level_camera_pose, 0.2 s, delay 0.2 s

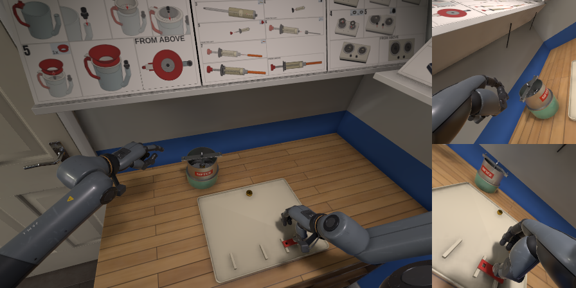R 255 656 318, -1 100 0, -25 0 97, 39, tips 17 19 124, 26 74 125, 6 74 125, -13 40 66. L -221 492 460, 19 90 39, -41 43 -80, 0, tips 35 -77 94, 29 -110 121, 6 -40 65, -13 -37 60. Base. Camera 742, 0 66 75, 100 0 0
R564664329499600500475500597039t500500500i500500500m500500500r500500500 L445623365519590539459543420000t500500500i500500500m500500500r500500500 B500500500

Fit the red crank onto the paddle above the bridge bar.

R567671327499600500475500597039i500499500r500501499
